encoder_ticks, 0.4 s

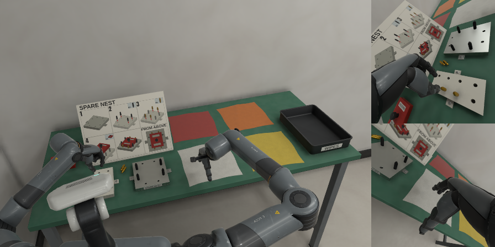R joints 64 92 -58 104 -93 56 -157, 571 -265 921, 0 0 -100, 99 17 0, 96, tips 17 -13 122, 29 106 123, 6 107 125, -18 107 121. L joints 44 59 -27 107 67 -76 14, 628 208 915, 0 0 -100, -86 51 0, 11, tips 17 -27 124, 25 -66 125, 6 -44 75, -13 -40 66. Torso joints 519. Base. Camera -315 -205 1778, 82 1 -58, -3 -100 -6
2772,3092,1392,3235,985,2680,263,96,17,-13,122,29,106,123,6,107,125,-18,107,121,2551,2714,1737,3268,2814,1188,2205,11,17,-27,124,25,-66,125,6,-44,75,-13,-40,66,519,0,0,2048

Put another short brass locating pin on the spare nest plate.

2772,3093,1392,3235,984,2680,263,96,17,-13,122,29,106,124,6,107,125,-18,107,121,2522,2724,1745,3271,2825,1207,2170,11,16,-27,124,25,-66,126,6,-44,75,-13,-41,67,519,0,0,2048
